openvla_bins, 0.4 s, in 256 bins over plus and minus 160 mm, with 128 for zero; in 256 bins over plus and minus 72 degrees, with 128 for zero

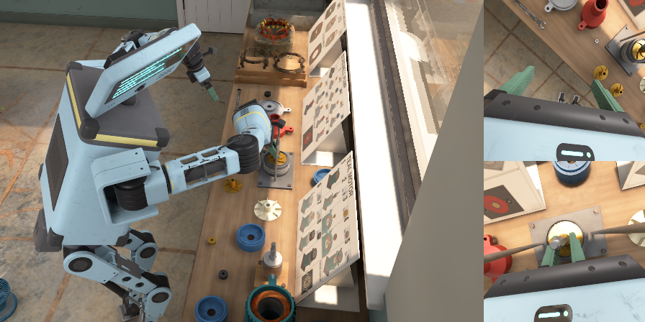R 127 -30 1892, 45 69 57, -11 68 -73, 20. L -125 -272 1942, 32 59 75, 42 62 -66, 110. Base. Camera 1360, 0 -73 -68

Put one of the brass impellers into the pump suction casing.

128 128 128 128 128 128 132 128 128 128 128 128 128 255 128 128 128
